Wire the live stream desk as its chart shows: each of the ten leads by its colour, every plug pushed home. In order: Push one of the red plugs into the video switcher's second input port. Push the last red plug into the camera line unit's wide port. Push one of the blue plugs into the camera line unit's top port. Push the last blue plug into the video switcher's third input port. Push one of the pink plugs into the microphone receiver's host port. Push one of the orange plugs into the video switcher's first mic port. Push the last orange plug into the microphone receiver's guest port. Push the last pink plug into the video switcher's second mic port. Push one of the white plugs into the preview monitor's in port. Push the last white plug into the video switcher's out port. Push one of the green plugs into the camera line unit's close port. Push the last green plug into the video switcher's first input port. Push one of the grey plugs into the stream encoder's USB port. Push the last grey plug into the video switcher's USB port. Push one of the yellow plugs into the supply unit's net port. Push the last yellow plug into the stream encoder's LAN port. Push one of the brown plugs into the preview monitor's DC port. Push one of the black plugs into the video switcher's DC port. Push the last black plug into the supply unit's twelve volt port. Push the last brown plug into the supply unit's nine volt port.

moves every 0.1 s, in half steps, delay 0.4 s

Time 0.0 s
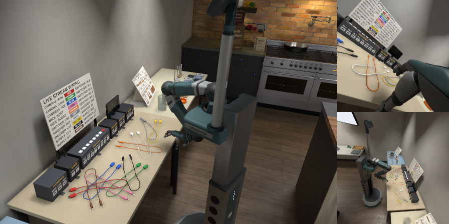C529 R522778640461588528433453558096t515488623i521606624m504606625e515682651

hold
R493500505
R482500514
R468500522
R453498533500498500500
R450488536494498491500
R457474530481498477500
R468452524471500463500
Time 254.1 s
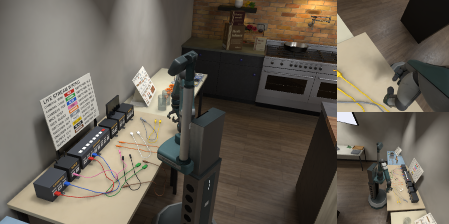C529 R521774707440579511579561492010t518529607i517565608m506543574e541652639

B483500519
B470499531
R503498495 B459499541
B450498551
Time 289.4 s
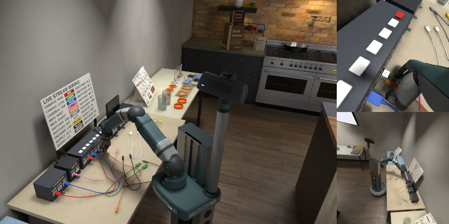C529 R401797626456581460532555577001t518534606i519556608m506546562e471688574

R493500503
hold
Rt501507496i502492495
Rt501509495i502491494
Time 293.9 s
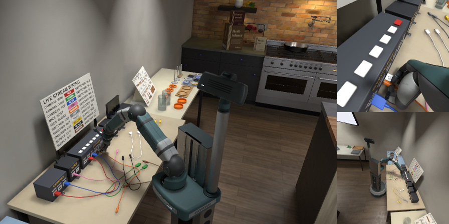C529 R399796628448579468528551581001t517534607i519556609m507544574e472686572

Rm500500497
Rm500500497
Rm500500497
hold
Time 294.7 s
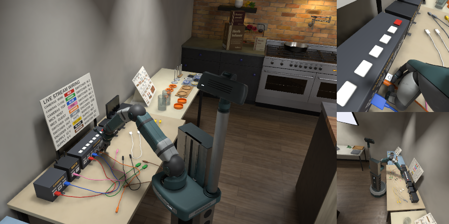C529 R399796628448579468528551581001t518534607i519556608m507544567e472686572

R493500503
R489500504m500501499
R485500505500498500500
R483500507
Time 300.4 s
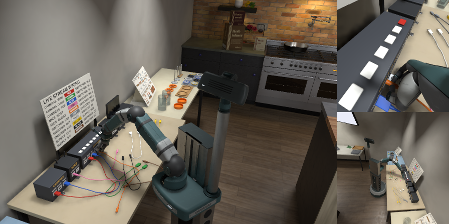C529 R396797628448579467527552581000t516535605i519555608m507545563e470688573

R502500500t501500500i500499500
R504500499t500497501i500502500
Rt500495501i500504500
Rt500494500i499508499m500499503
R502500500t501493501i499509499m500499507
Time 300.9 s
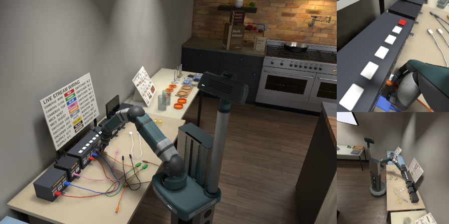C529 R396796628447579468527552581000t515535605i519556608m507545563e470688573

R506490499t501498500i499505500m500498507
R511476496500502500500t502501500m500499507
R517460495m500500505
R522446490t501501500i500499500
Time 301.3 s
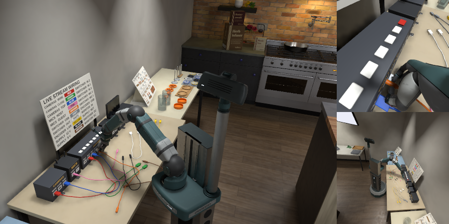C529 R396796628448579467527551581008t515530606i518562608m507544564e471687573

R522446474502494500500m500501502
R514452453506484501500
R502464422510470500500
R493472398514458501500
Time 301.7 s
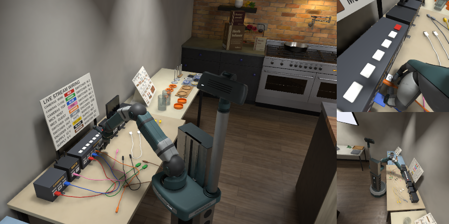C529 R399790627447579468528551581010t517529606i517565608m507543572e473683571

R489478384516452501500
R487480376518450501500
R487480376519450503500
R485478375519448503500
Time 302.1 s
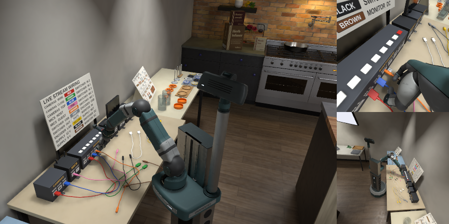C529 R402781615452581465514546588010t517529606i517565608m507544574e479673563

R485480375519448503500
R485480379519450503500
R488484403515460503500
R491490430511472502500
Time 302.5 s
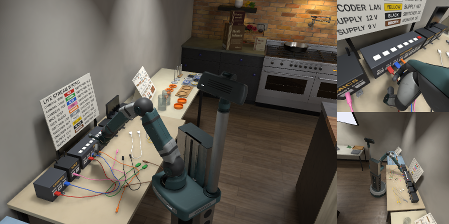C529 R400777589465585461479533592010t517529606i517565608m507544574e483665551

R493496461504486501500
hold
hold
hold
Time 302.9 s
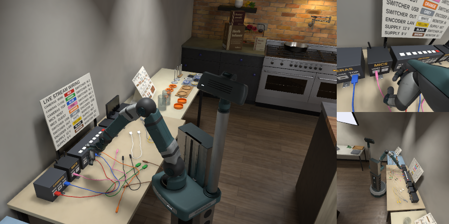C529 R398773568476590463449520583010t517529606i517565608m507544574e487660541

hold
hold
B497500504
B488500515
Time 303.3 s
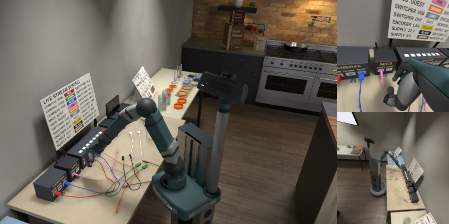C529 R398773564477590463446519582010t517529606i517565608m507544574e487659539

B476499531
R504496501 B464499546
R504498499500498500500 B455498557
R500500498 B448497566
B445496570
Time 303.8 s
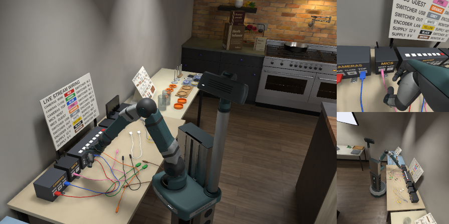C529 R398773563478590463444520581010t517529606i517565608m507544574e489659539

B445497568
R500500500 B449497563
B456498556
B466498544
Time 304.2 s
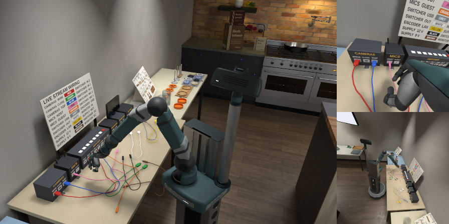C529 R410773551485590460431520570010t517529606i517565608m507544574e503659544

R498502498 B477499529
R498502500 B490499512
R498500500500502500500
R498500498
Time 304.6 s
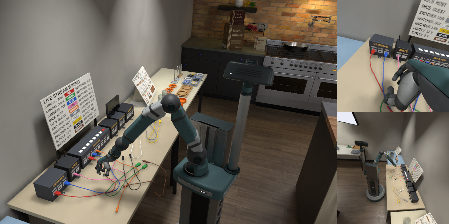C529 R426772542492590457419520555010t517529606i517565608m507544574e518659552

R500500500500500500500
hold
hold
hold
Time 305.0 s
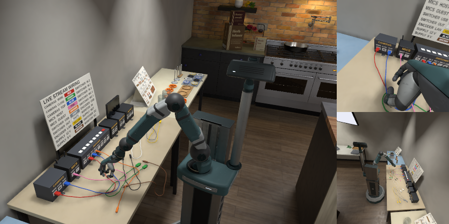C529 R430772540494590457417520551010t517529606i517565608m507544574e522659555

R515510483503490504500t500497500i500503500 B500500500
R532522464507480507500
R550536440512466510500
R563548421515456514500
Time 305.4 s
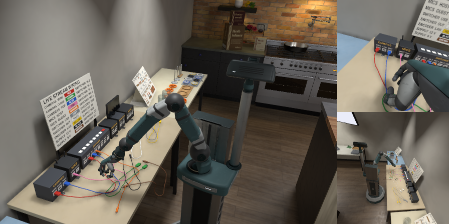C529 R430773540494590457417520552010t517529606i517565608m507544574e522659555

R568554418515456515500
R562552427513460514500
R541544448508472511500
R521534470503486506500
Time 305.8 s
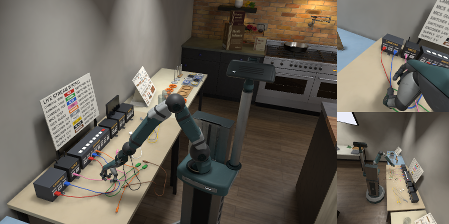C529 R436777533496592461409513540014t517527606i517567608m507544574e522659552

R508518486
hold
R502500498
R502500498500500500500
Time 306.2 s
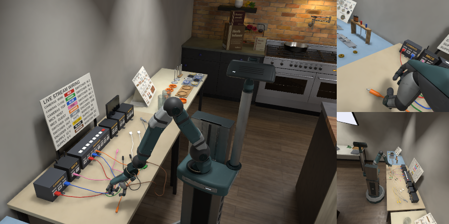C529 R448788520497595470401501513014t517526606i517568608m507544574e519661546

R502504498
R499524492500498500500
R497548484500496500500
R496564478500496500500
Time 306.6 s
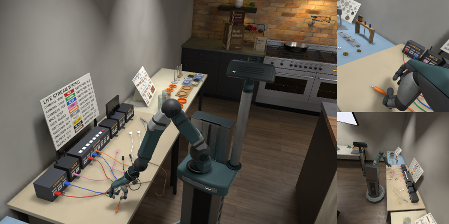C529 R449790518497595470401500511014t517526606i517568608m507544574e517662545

R498566478500496500500
R501550486
R500528492
hold
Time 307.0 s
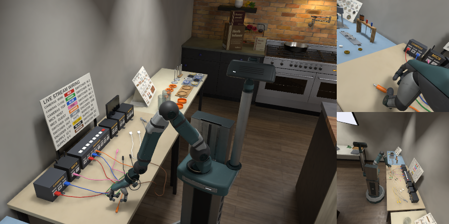C529 R449796516497595470400500509014t517526606i517568608m507544574e513666543

R500502500500500500500
R500502500
hold
Rt500505500i500495500
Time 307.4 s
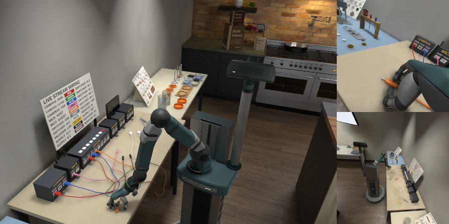C529 R449806513498595469400500507014t517526606i517568608m507544574e504673539

hold
Ri500495500
Ri501495500
Ri501495500
Rt500501500i501495500
Rt500503500i500495500
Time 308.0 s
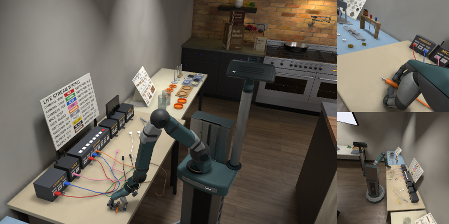C529 R449806513498595469400500507010t518529606i518564608m507544574e504673539

Rt500504500i500495500
Rt500503500i500498500
Rt500504498i501496497m500500499
Rt501509495i502491494m500500497
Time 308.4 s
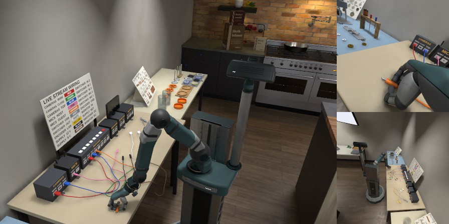C529 R449806513498595469400500507005t518532606i519559608m507544574e504673539

Rt502514492i503487491
Rt501509495i502491495m500500497
Rt500506498i501494498m500500497
Rt500505498m500500497
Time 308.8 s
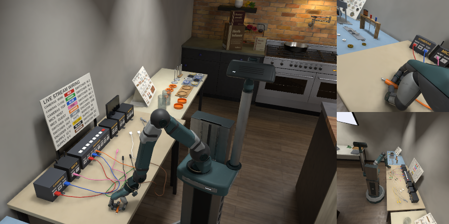C529 R449806513498595469400500507001t518533606i519556608m507544574e504673539

Rm500500497
Rt501507497i501492496m500500497
Ri501493496m500500497
R500500500t501508496i502492495m500500497
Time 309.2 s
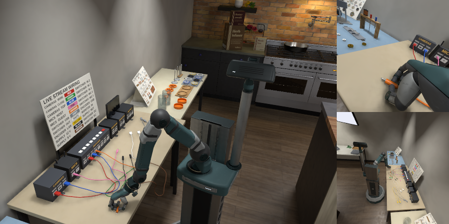C529 R449807513498595469400500507000t518535605i520556607m507544570e504674539

R500486500t501509495i502490494m500500497
R500470500t500506498i501494497
R497446505498504498500m500501498
R490426512495512495500
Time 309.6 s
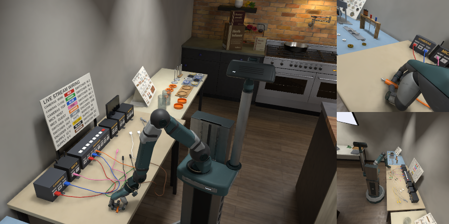C529 R449806513498595469400500507000t518535606i519556608m507544566e504673539

R475410529487528486500t501506497
R459400544482544479500
R448400559479554475500t501507496i501493496
R438408571477560476500t502508496i502492496
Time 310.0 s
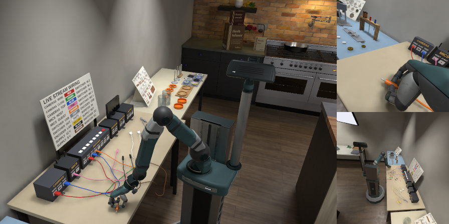C529 R448800513498595469400501508000t517534606i519556608m507544563e509669540

R428428585477564476500t502510495i502490495
R418446595477566476500t502511494i502489494
R413466602479566477500t502513493i502488493
R412480606480566479500t502514492i502487491
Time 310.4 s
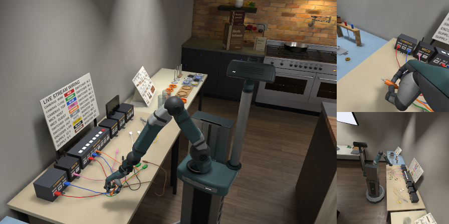C529 R441779521500590457408516536001t517534606i519556608m507545563e522659548

R410496606480566481500
R412512604480566481500i503487492
R417538599482564481500
R423560590483562483500
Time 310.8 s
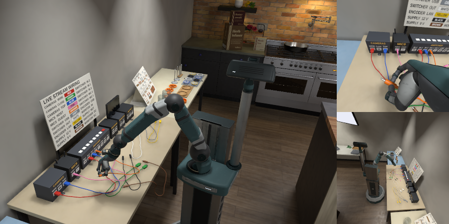C529 R424767539491583444439539569000t518535606i521555608m507545563e520660554

R435582575485558485500
R447594563487552486500
R457592545492538489500
R467582529495522495500
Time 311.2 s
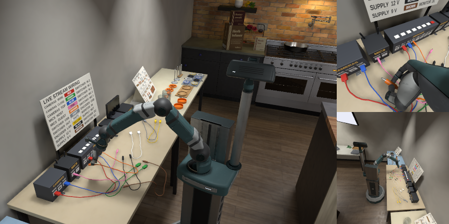C529 R405769560474577442484556581000t518535606i519555608m507545562e504671561

R478560514
R487540507500502500500
R494520503t501512494i502489493
Rt501508496i502492495
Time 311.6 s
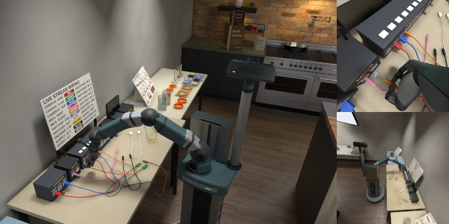C529 R392787573462576447521563575000t518535606i519555608m507545562e488690567

R500500500t501506498i501494497
Rt501506497
hold
hold
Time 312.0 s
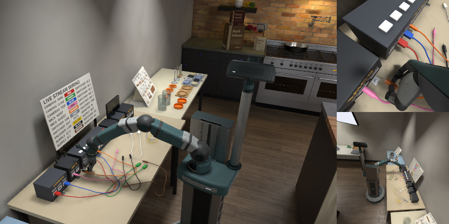C529 R389797575461576448524563573000t518535606i519555608m507545562e484699568

R486500503497510494500
R474500505496516491500
R476502504497510493500t501507496i501494496
R486500503t501508495i501492495
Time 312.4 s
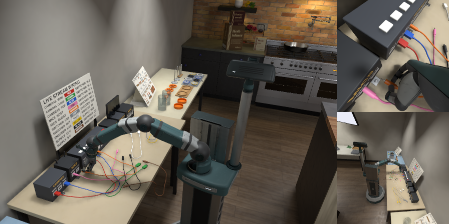C529 R388797575461576448524563574001t518534606i519555608m507545562e484699568

R493498503t501507496i501493496
R493500503500500500500t501506497i501494497
R493500503
R492498501i501493496
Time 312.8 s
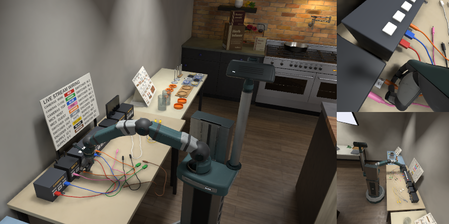C529 R385797576461577449533563570001t518534606i519555608m507545562e481705569

R492498501t502508496i502492495
Rt502509495i502490494
Rt502511494i502489493
Rt503512494i503488493
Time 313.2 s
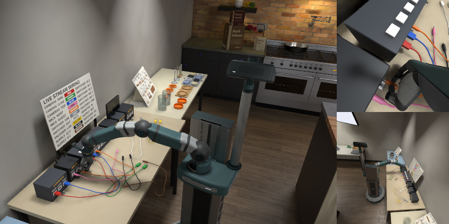C529 R383797577461577449533563570001t517535606i519555608m507545562e480708569

Rt503513493i502487491
R498498500500500502500i501486491
R506500499501500504500
R509500496501500508500
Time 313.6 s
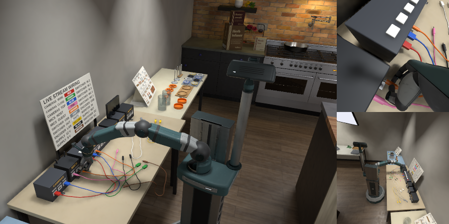C529 R383797577461577449533563570000t517535606i519555608m507545562e480708569

R511500496502498510500t503512494i503488493
Rt502508496i502492495
Rt501505498i501494497
Rt501505498
